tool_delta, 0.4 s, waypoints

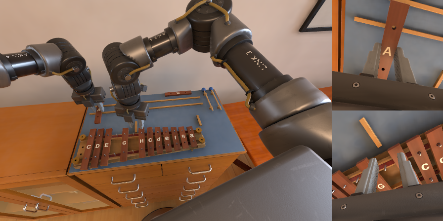R -120 487 339, 0 100 0, 98 0 -18, 33. L -308 497 433, -1 99 11, 99 0 13, 23. Base. Camera 1522, 0 76 65, 100 0 0

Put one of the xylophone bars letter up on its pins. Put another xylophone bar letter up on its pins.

R612552500500500554500 L414579475500493500477 B500500500
